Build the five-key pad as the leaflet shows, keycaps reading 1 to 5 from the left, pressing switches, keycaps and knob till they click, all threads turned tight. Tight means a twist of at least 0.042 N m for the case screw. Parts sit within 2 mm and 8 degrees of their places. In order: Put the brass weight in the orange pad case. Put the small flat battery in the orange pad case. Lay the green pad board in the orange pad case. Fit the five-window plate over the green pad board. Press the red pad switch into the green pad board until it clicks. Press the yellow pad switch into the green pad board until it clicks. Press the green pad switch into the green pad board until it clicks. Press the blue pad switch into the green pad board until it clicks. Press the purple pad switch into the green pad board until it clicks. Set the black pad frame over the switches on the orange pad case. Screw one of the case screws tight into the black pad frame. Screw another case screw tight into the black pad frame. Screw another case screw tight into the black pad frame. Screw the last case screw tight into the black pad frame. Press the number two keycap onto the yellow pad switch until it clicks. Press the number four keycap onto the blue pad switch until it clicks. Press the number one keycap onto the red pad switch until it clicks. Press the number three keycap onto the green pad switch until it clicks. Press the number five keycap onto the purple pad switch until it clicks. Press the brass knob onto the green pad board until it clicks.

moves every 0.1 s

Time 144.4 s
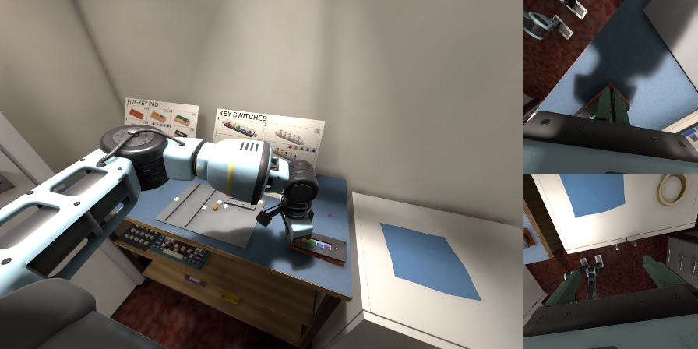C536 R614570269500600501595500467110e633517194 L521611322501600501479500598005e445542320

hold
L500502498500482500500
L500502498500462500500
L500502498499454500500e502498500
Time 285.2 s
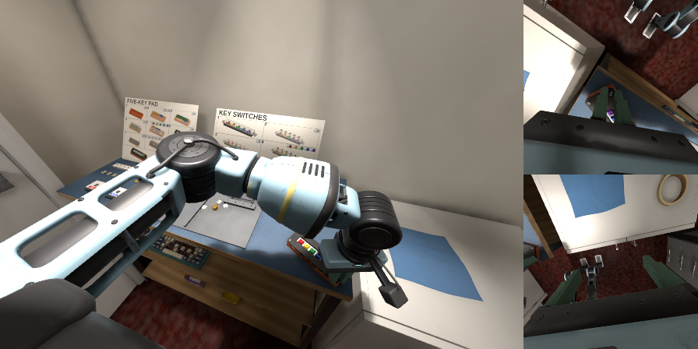C536 R614569269500600501595500467110e633517194 L545611296501600500401501486012e471542313

L500500500500446500500e499497500
L500500500499446500500
L500500500500445500500e501495499
L500500500500446500500
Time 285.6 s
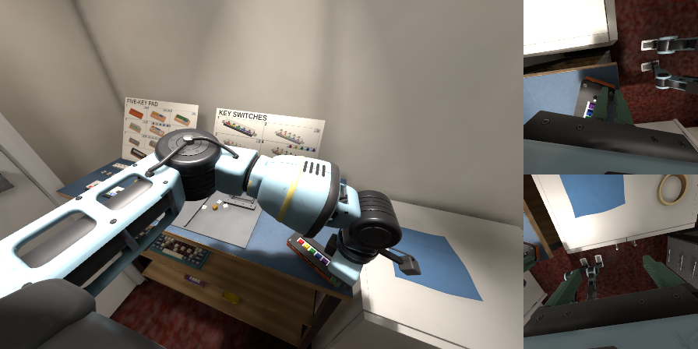C536 R614569269500600501595500467110e633517194 L545611296501600500444501417012e471541313

L500500500500446500500e501494499
L500500500499445500500
L500500500500445500500
L500500500500446500500e501495499
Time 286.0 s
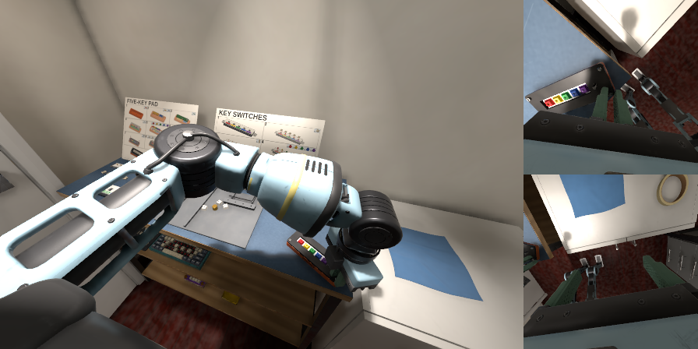C536 R614569269500600501595500467110e633517194 L545611296501600500523500403012e472539312

L500500500500446500500
L500500500500446500500
L499500500500446500500e501495499
L500500500500446500500
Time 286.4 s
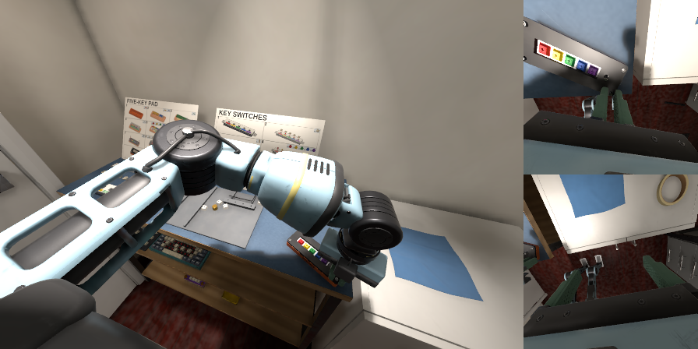C536 R614569269500600501595500467110e633517194 L545611296501600500587499451012e472537312

L500500500500445500500e502493498
L500500500500446500500
L500500500500446499500e501491498
L500500500500446499500
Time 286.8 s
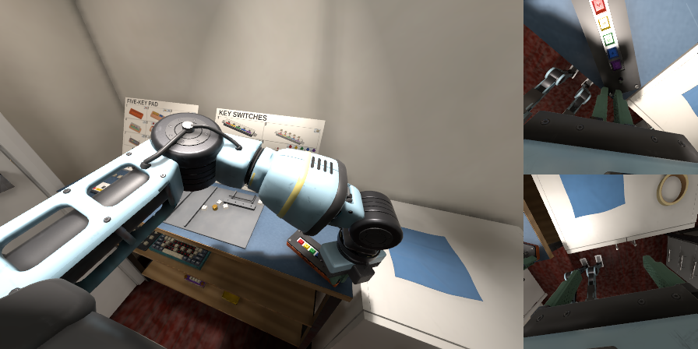C536 R614569269500600501595500467110e633517194 L545611296501600500595499531012e473534311

L500500500500445500500
L500500500499450500500e502494498
L500500500500469500500
L500500500500489500500
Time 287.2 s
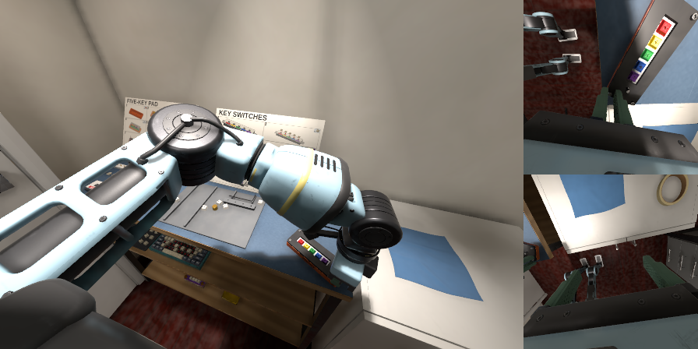C536 R614569269500600501595500467110e633517194 L545611296501600500554500584012e473531310

hold
hold
L500500500500501500488
hold
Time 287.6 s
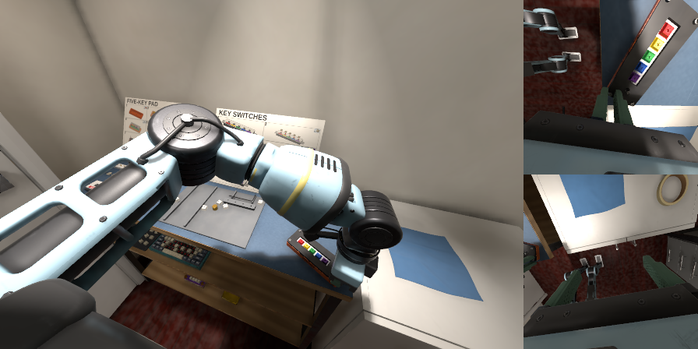C536 R614569269500600501595500467110e633517194 L545611296501600500553500585008e473531310

hold
hold
L499500500500504500500
L500500500500523500500
